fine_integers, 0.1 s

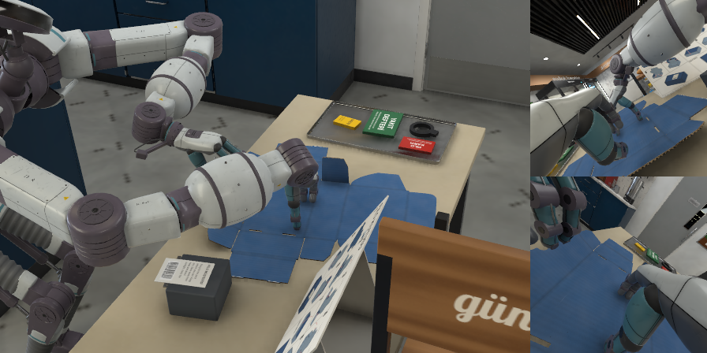R 871 -7 22, 2 1 -100, 7 100 1, 91, tips 19 2 153, 29 112 154, 5 114 154. L 688 -1 94, 55 -5 -83, -83 7 -55, 30, tips 21 -33 153, 30 -83 155, 6 -84 154. Base. Camera 1119 -1366 1084, -20 80 -57, 98 21 -4
87148,-738,2165,1171,31223,96,9075,1880,183,15254,2899,11221,15407,534,11375,15353,68829,-148,9376,-18161,19828,-5993,3010,2121,-3273,15324,2964,-8278,15460,579,-8368,15422,0,0,0

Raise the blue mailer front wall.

87082,-1002,-586,1123,31340,74,8827,2181,402,15330,3008,11180,15471,597,11297,15411,65548,-223,7827,-18197,19863,-5862,3005,2129,-3335,15347,2964,-8366,15477,499,-8397,15430,-6,6,3
